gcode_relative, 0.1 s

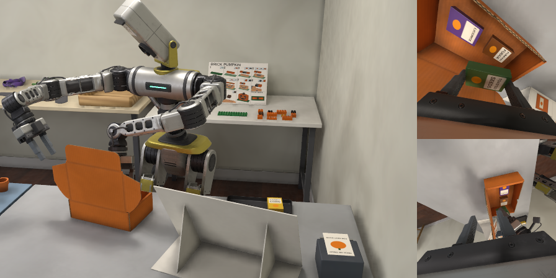R 543 -210 247, -2 54 -84, -100 -4 -1, 45. L 462 17 114, 34 14 -93, -38 93 0, 83. Base. Camera 1627 872 853, -86 -37 -36, -39 92 0

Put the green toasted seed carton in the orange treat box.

T2 G91 G1 X9.3 Y-24.8 Z-0.3 A0.3 B0.3 C-5.8 S72.9
